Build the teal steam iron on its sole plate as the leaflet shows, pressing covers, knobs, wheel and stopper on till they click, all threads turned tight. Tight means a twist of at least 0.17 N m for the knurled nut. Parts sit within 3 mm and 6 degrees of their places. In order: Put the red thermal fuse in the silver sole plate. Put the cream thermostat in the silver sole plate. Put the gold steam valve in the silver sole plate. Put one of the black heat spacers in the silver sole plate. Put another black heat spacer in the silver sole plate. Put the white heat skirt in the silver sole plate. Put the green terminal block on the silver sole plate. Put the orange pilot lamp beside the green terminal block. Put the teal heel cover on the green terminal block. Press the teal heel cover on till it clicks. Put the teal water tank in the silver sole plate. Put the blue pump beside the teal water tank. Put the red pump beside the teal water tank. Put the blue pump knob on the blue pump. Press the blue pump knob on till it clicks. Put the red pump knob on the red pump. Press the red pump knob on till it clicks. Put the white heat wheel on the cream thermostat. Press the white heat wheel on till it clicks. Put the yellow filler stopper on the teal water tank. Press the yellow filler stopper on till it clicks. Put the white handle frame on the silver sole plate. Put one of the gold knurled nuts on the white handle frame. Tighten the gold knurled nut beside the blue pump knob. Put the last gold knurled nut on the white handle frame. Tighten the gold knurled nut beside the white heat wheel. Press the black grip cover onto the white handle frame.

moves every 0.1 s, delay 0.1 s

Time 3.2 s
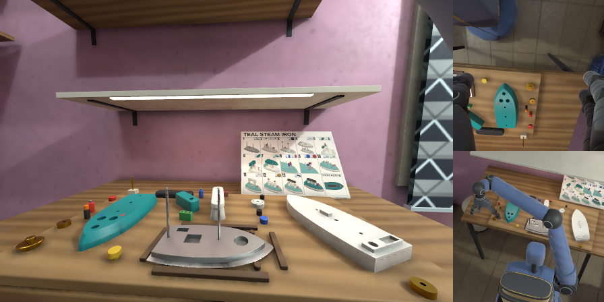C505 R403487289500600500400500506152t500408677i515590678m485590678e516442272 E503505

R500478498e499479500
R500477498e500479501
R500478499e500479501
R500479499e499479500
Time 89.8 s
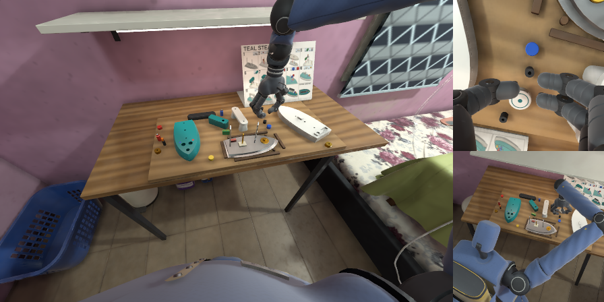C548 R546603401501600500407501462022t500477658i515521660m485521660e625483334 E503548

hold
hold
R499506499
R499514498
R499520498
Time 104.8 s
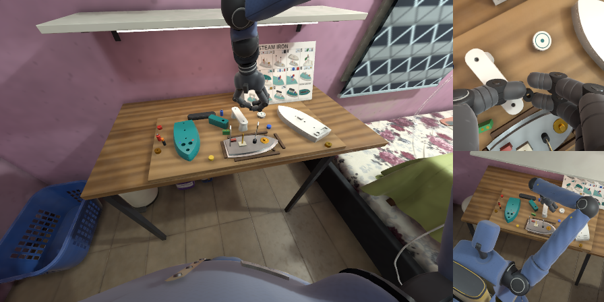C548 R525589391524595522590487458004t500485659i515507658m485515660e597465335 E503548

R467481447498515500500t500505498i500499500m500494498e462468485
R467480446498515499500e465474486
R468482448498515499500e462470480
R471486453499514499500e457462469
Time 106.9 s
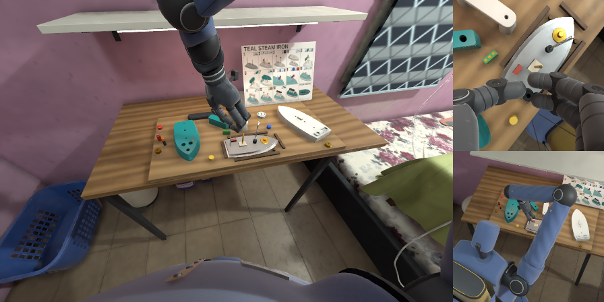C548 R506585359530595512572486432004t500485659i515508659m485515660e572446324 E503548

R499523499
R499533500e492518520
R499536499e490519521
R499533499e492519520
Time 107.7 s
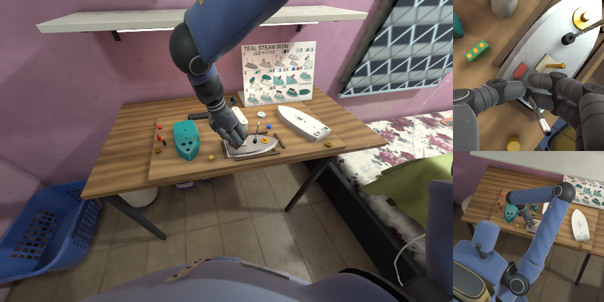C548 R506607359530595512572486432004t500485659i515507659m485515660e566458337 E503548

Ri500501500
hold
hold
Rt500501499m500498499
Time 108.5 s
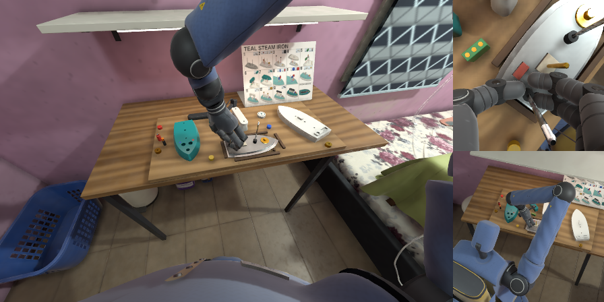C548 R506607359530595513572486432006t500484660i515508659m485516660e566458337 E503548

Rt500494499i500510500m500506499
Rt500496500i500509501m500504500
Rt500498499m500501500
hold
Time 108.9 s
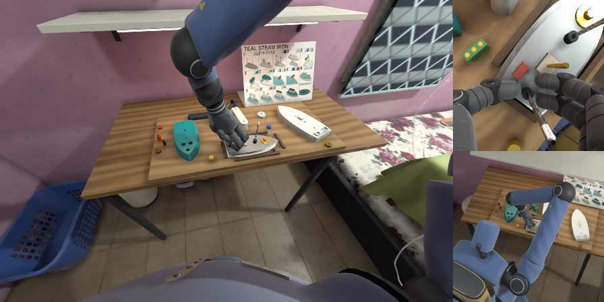C548 R506607359530595513572486432019t500478659i515518660m485521660e566458337 E503548

hold
Ri500501500
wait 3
R499488499
R499476499
R499466499
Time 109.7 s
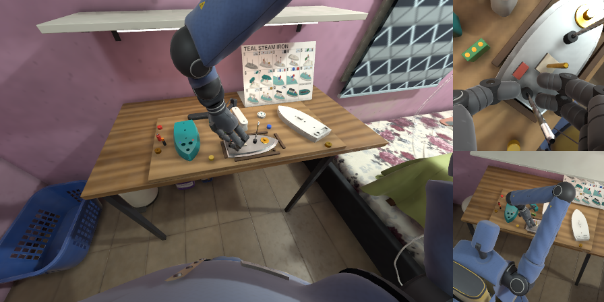C548 R506606359530595512572486432020t500478658i515520660m485520660e567457336 E503548

R499463499e509481480
R499469500e506484483
R499479499e504490489
R499490499
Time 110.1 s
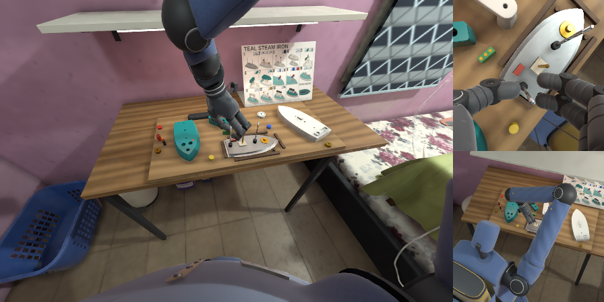C548 R506591359529595513572487432020t500478658i515520660m485520660e571449327 E503548

hold
hold
R499499499
Rt500500501i500501501
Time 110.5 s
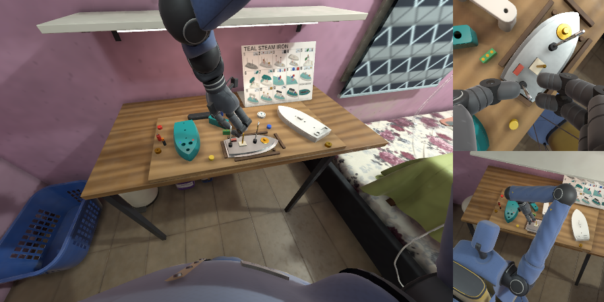C548 R506590359530595512572486432020t500478659i515520660m485520660e571448327 E503548

Rt500492508i500508508m500508508
Rt500473518i500530518m500529518
Rt500447519i500548519m500547519
Rt500442510i500554510m500554510
Rt500462501i500537501
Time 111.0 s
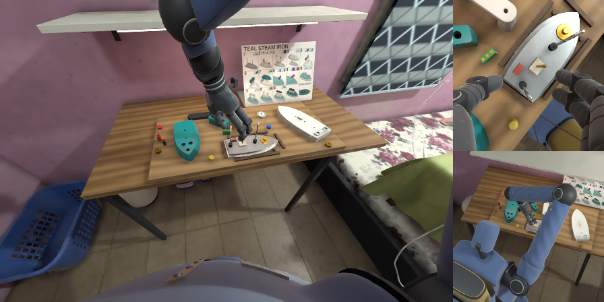C548 R506590359530595512572486432096t500439680i515558681m485557680e571448327 E503548

Rt500480496i500522497m500522497
Ri500511497m500511497
hold
R501499500t500503499i500497499m500497499
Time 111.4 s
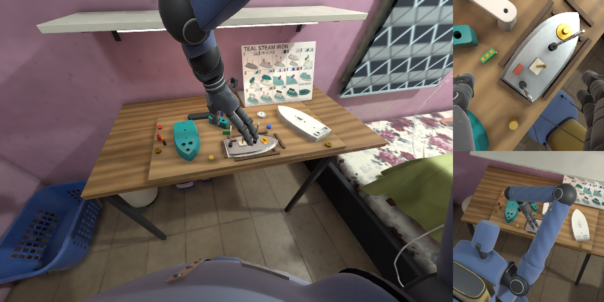C548 R506590359530595512572486432152t500409677i515589678m485589678e571448327 E503548

R513499505498495501500t500511500i500488500m500488500
R527499512495488501500t500511500
R544499519493481502500t500508502i500494502m500494502e552505493
R554499524492477503500t500499500i500499500m500499500e562507488
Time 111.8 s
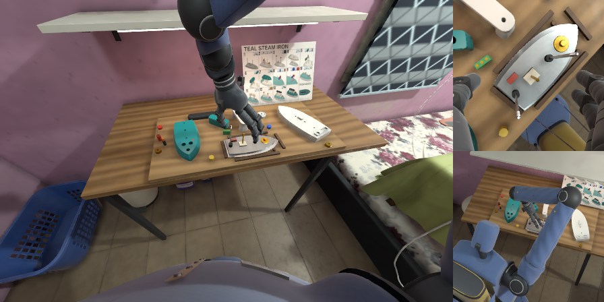C548 R514590363527596511579484441136t500420677i515578678m485578678e578449326 E503548

R559499526492474504500t500499499e567509485
R560499526493473504500t500501499i500499499e564512484
R560499526493473503500t500507501i500495501m500495501e560513482
R559499526494474503500t500521503i500484502m500484502e554515481
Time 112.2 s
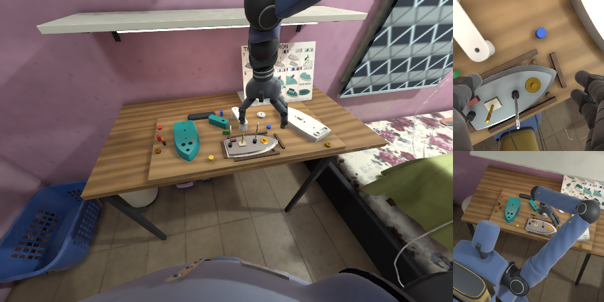C548 R542591375517598507597485482132t500422677i515576679m485576679e611454318 E503548

R559499527495474504500t500505501i500497501m500497501e550515481
R560499527495473504500t500494498i500506498m500506498e545514481
R559499526496473504500
R556499526497474504500e544528489
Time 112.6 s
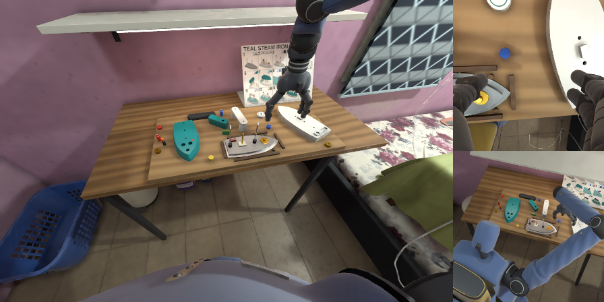C548 R568591386507600503597492522129t500424677i515575678m485575679e630460309 E503548

R554501525498475504500e551544497
R550506522498478503500e548551502
R535511515499485502500e531538504
R517513508500491501500e514522505
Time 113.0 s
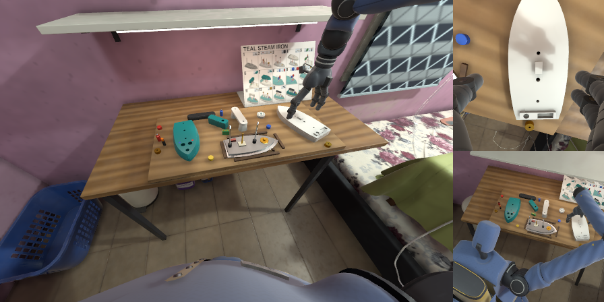C548 R588594395500600500586500551133t500422677i515577678m485577678e648477308 E503548

R503508502
hold
R499499499500500499500
hold
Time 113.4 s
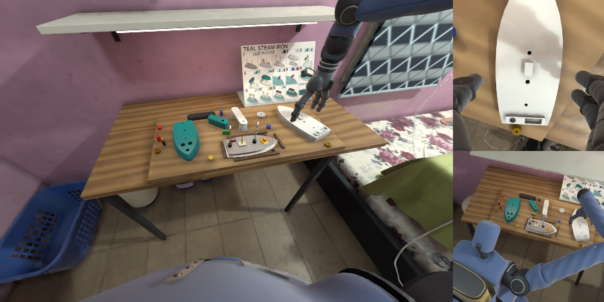C548 R589597396500600501584500554133t500422677i515577678m485577678e650479308 E503548

hold
R498507499
R498515498
R498520499
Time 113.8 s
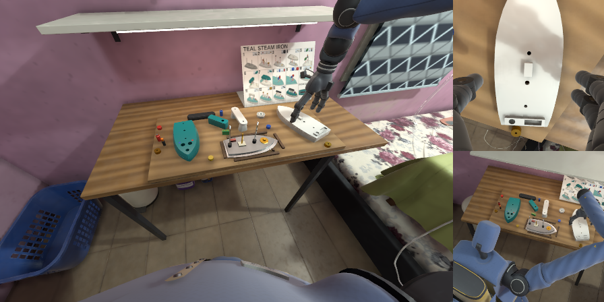C548 R589600396500600500584500554133t500422677i515577678m485577678e650481310 E503548

R498519499500501500500e505518509
R498516499e507522509
R499512499e508520507
R499507499e505513505
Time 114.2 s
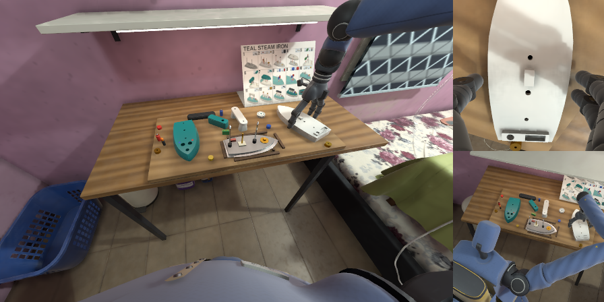C548 R589608396500600500585500553133t500422677i515577678m485577678e652487313 E503548

R499501499e502506502
Re501503501
Rt500505500i500495500m500495500
Rt500506500i500494500m500494500
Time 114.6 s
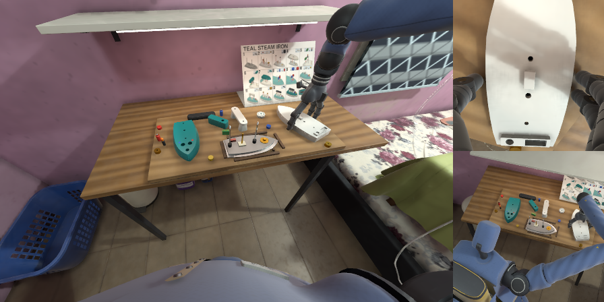C548 R589609396500600500585500553133t500422677i515577678m485577678e652488313 E503548

Ri500494500m500494500
Ri500494500m500494500
Ri500494500m500494500
Rt500501500i500494501m500494501
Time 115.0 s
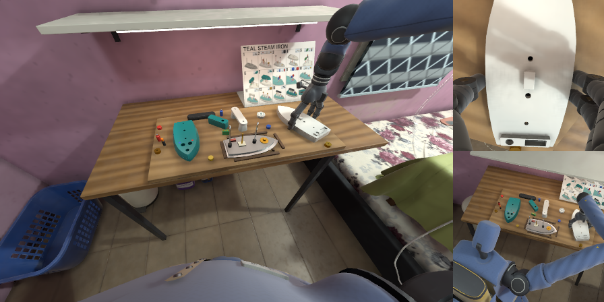C548 R589609396500600500585500553119t500428677i515569678m485569678e652488313 E503548

Rt500503500i500493501m500494501
Rt500504500i500494500m500499500
Rt500501500i500499500
Rt500510501i500494500m500492500
Rt500520501i500486501m500484501
Rt500528500i500479500m500478500
R499498499
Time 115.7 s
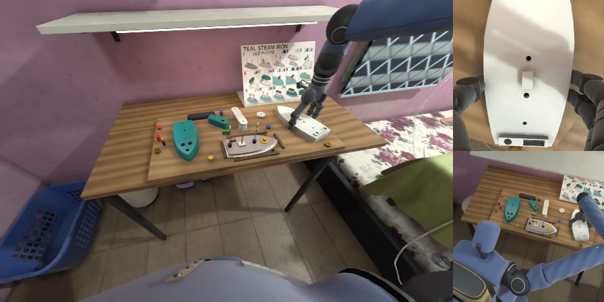C548 R589609396500600500585500553111t500431677i515564678m485565678e652488313 E503548

R499496499t500529500i500477500m500476500
R499494499
R499489499
R499485499
R499488499
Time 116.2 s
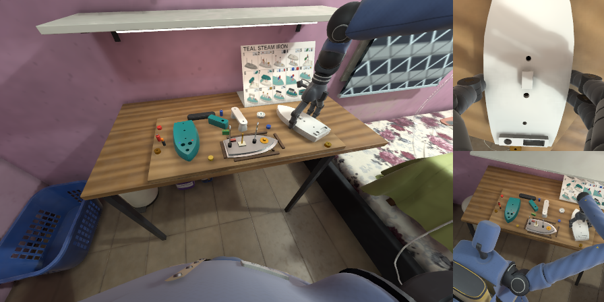C548 R589607396500600500585500553111t500431677i515563678m485564678e652487312 E503548

R499494500
hold
hold
R499484499
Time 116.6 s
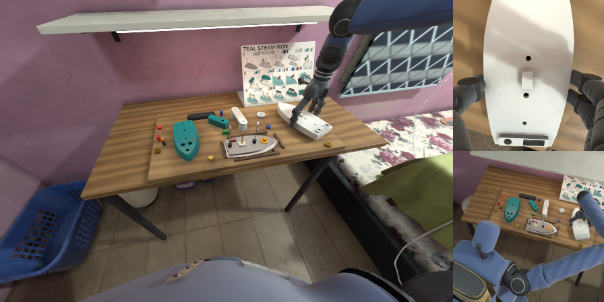C548 R589604396500600500585500553111t500430677i515563678m485564678e652486312 E503548

R499468498
R497452498
R494444497500503499500e490476490
R481448490499514499500e487476493
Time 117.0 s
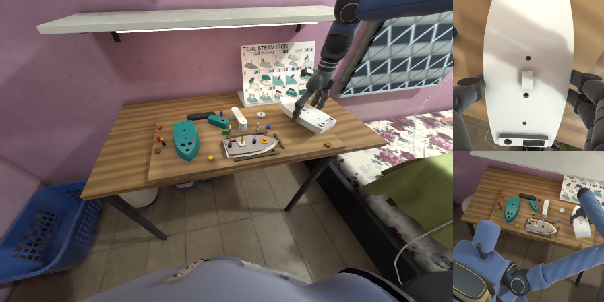C548 R589593396500600500585500553111t500430677i515563678m485564678e652482308 E503548

R466461483499525500500e482475495
R458478479499532500500e481477498
R456489477499534500500e484486504
R456496476500535500500e489496509
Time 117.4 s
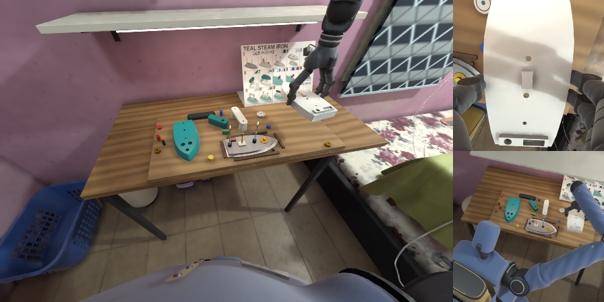C548 R575576389501600500598499518111t500430677i515563678m485564678e643469306 E503548

R455497475500535500500e490500511
R454497475500536500500e488500513
R453496475499536501500e487500514
R453496475499536501500e485499514
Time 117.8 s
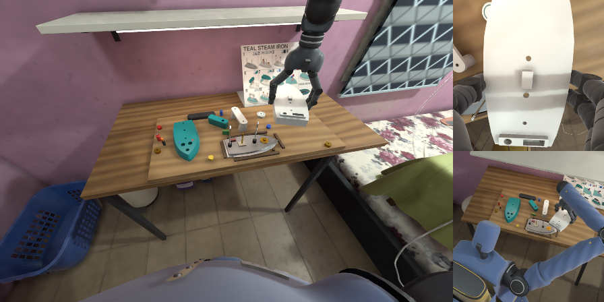C548 R556575379502600500594498466111t500430677i515563678m485564678e637467311 E503548

R454496475500536501500e484499514
R453497475500536500500e482499516
R454497475500536501500e480499517
R454498476500536501500e478499517
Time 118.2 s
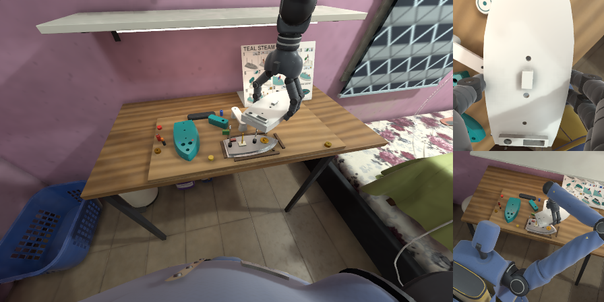C548 R537574369502600500564498423111t500430677i515563678m485564678e628465317 E503548

R454499476500535501500e476499517
R464503480499528501500e478496511
R477506487499518501500e484491503
R488505494499508501500e492493499
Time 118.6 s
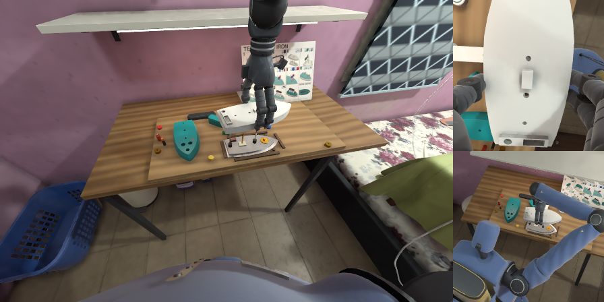C548 R522574361502600500527499404111t500430677i515563678m485564678e620463322 E503548

R496502497500502501500
hold
hold
hold
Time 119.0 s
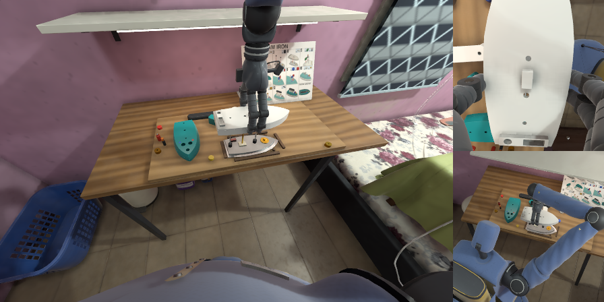C548 R519576360502600500519499402111t500430677i515563678m485564678e618461321 E503548

hold
hold
R498498499
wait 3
R500506500
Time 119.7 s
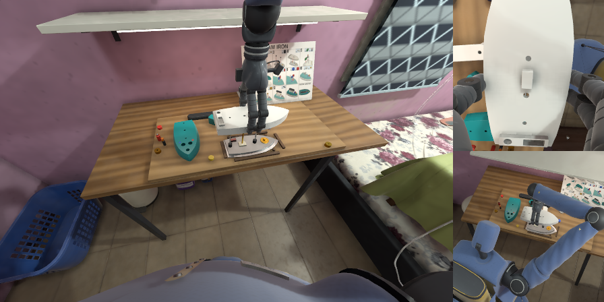C548 R519576360501600499519499402111t500430677i515563678m485564678e618461321 E503548

R501514500
R501516500500501499500
R500513500
R499511499
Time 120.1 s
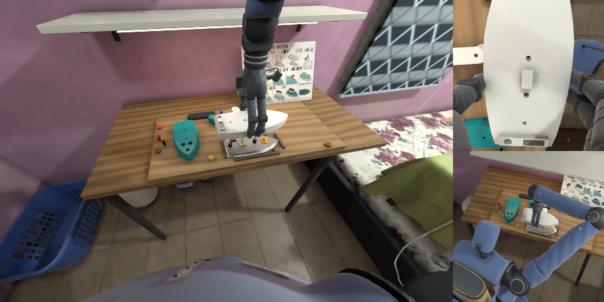C548 R519582360502600499519499402111t500430677i515563678m485564678e617464323 E503548

R499509499
R500505499
hold
hold
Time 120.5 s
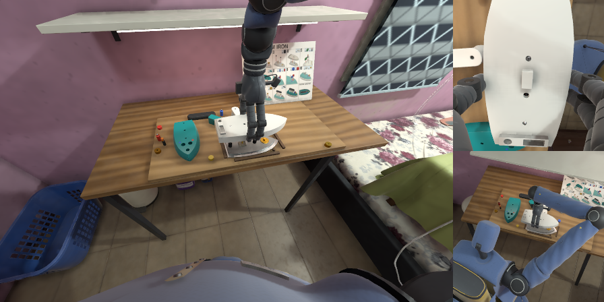C548 R520585360502600499519499402111t500430677i515563678m485564678e617466326 E503548

hold
R499509499
R499520499e500510509
R499530499e499515513
R499532499e500518515
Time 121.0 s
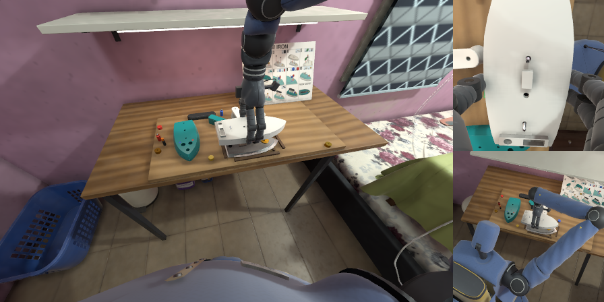C548 R520590360502600499519499402111t500430677i515563678m485564678e617468328 E503548

R499530499e500519516
R499524499e501515512
R499517499e501512509
R499512499e502509506
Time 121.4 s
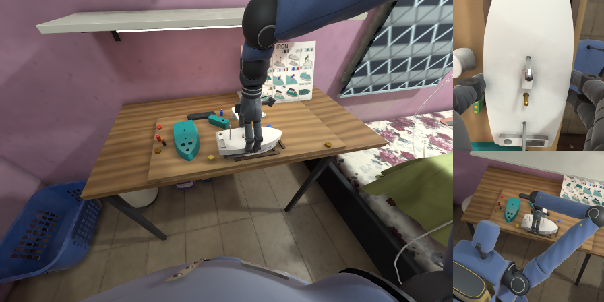C548 R520603360502600499519499402111t500430677i515563678m485564678e616475334 E503548

R499506499
hold
hold
Rt500515501i500489500m500488500
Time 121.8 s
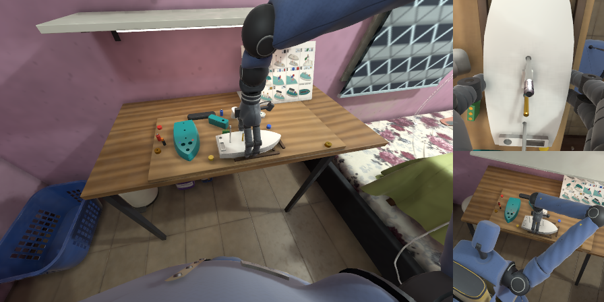C548 R520606360502600500519499402111t500430677i515563678m485564678e615476335 E503548

Rt500501500i500500501m500500501
Rt500499500i500501500m500501500
Rt500498500i500502500m500503500
Rt500497500i500503500m500503500
Rt500493500i500508500m500508500
Rt500495500i500508500m500506500
Rt500499500
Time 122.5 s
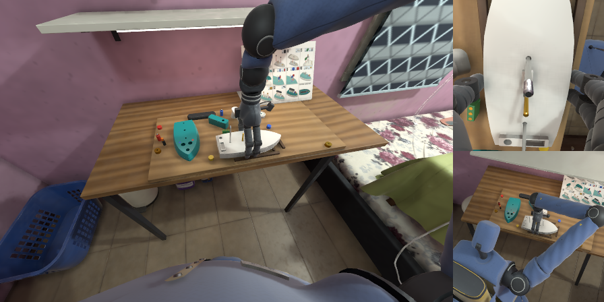C548 R520606360502600500519499402125t500424676i515570678m485571678e615476335 E503548

hold
hold
Rt500501500
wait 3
R499486499t500505500i500497500m500496500
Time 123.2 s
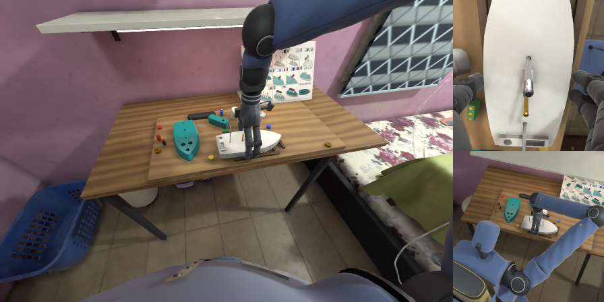C548 R520606360502600500519499402126t500425676i515574678m485573678e615476335 E503548

R499471499t500512500i500489500m500488500
R499456499i500489500e506479480
R498449499500501500500t500508500i500489500m500488500e505475477
R496447502500507500500t500505500i500489500m500488500e502476478
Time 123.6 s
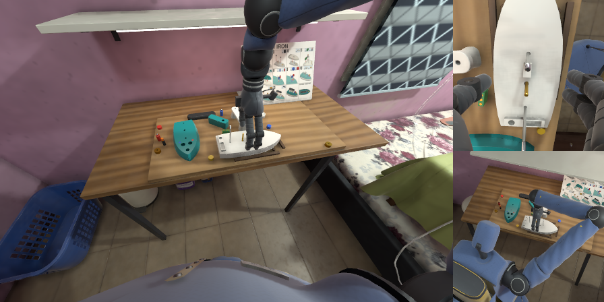C548 R520590360502600500518499402103t500436676i515563678m485561678e617468327 E503548

R493454505500514500500t500504500i500489500m500488500e498482484
R490470509500524500500t500506500i500489500m500488500e493491496
R488485512500532500500t500508500i500488500m500488500e490499506
R487495514500535500500t500509500i500488500m500488500e489505512
